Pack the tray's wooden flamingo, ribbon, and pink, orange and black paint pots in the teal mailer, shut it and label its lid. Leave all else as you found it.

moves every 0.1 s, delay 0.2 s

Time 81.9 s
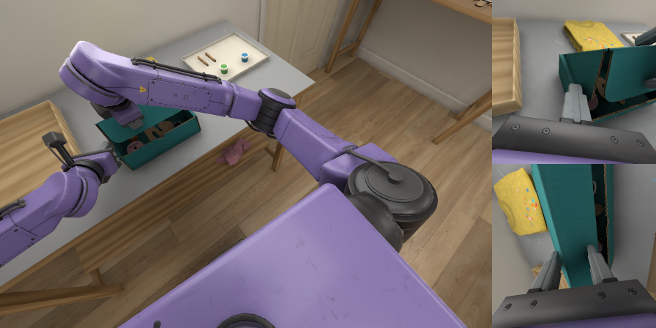C561 R426602341469587539554550432047e517590334 L406615329478549584597500525000e374572213

R504525496
R506519494
R508514491500500500507
R510508489
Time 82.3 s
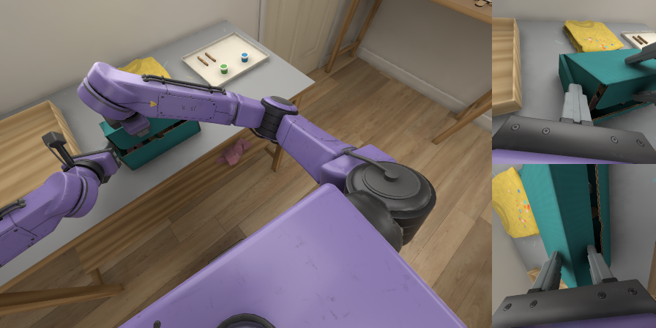C561 R427608340469586539554550432046e519595333 L406615329478549584597500525000e374572213

R510504488499500500510 L500502501
R508503490 L497497505499501500500e500500501
R504502495 L492491508e500497501
R503510496 L485483506e499494494
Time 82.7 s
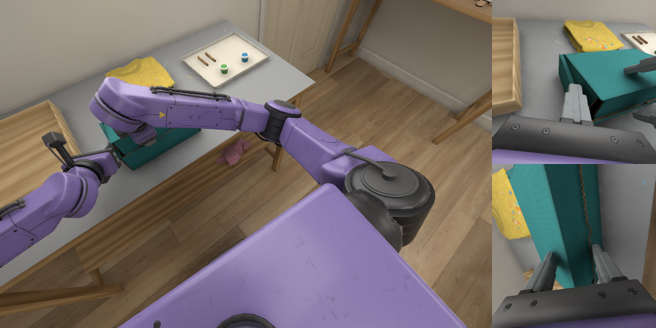C561 R430611336469586540553550432062e522596334 L406614329479549584597500525000e374571213

R503518496 L480476499500501500500e498491483
R504524496500500499500 L477473490
R503525496 L476473485
R502523497 L482481487
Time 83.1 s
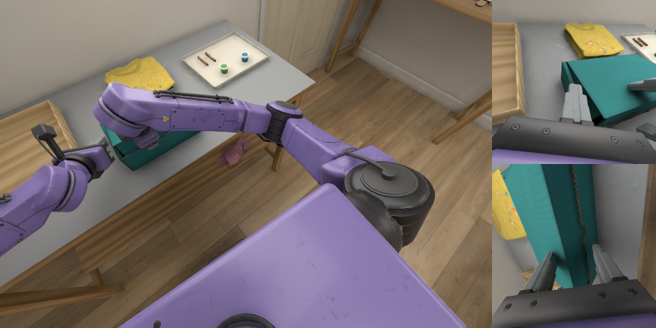C561 R431614335469587539553550432062e524599333 L401609330480550584597500524000e374569209

R501519498
R501512499
hold
L500500500
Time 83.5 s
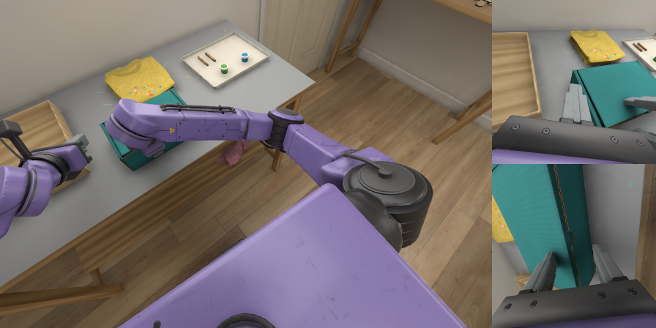C561 R432621334469587540554550432062e525603332 L396603326480550584597500523000e373567203

hold
hold
R500485501 L482501489497501507500
R500469502 L463502478494503514500
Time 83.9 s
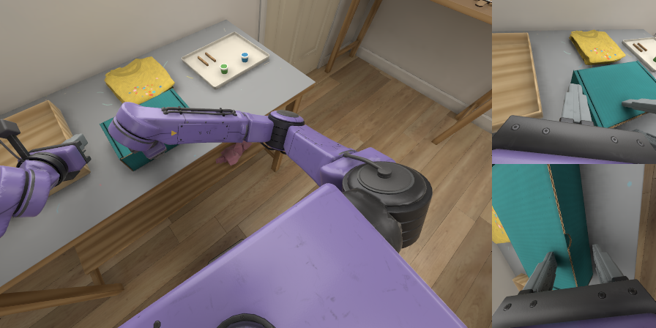C561 R432622334469587539554550432062e525603332 L396603326480550584597500523000e374567203

R502455511498499501500 L447503468492504519500
R505454521496498502500 L443503464491504521500
R510464539494497504500 L443503464491504521500
R515476554493497504500 L444503465490504522514
